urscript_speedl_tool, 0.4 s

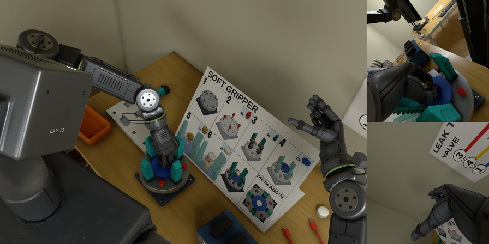R 252 554 473, -71 -17 68, 67 14 73, 81, tips 13 -10 103, 18 89 104, 3 90 105, -11 90 102, -24 88 86. L -58 884 565, -2 100 2, -53 -2 84, 18, tips 15 -25 104, 20 -55 105, 5 -56 105, -8 -33 49, -18 -33 44. Base. Camera 998, 0 78 62, 100 0 0

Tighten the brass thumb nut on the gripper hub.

speedl(in_tool([0.000, 0.001, -0.001, 0.00, 0.00, 0.00]), a=5) # right
rq_move(0) # right
set_thumb([0.000, 0.000, 0.000]) # right
set_index([0.000, 0.000, 0.000]) # right
set_middle([0.000, 0.000, 0.000]) # right
set_ring([0.000, 0.000, 0.000]) # right
set_little([0.000, 0.000, 0.000]) # right
speedl(in_tool([-0.001, 0.000, 0.000, 0.00, 0.00, 1.20]), a=5) # left
rq_move(243) # left
set_thumb([0.000, 0.000, 0.000]) # left
set_index([0.000, 0.000, 0.000]) # left
set_middle([0.000, 0.000, 0.000]) # left
set_ring([-0.002, -0.002, -0.003]) # left
set_little([-0.001, -0.002, -0.002]) # left
set_base([0.000, 0.000, 0.000])
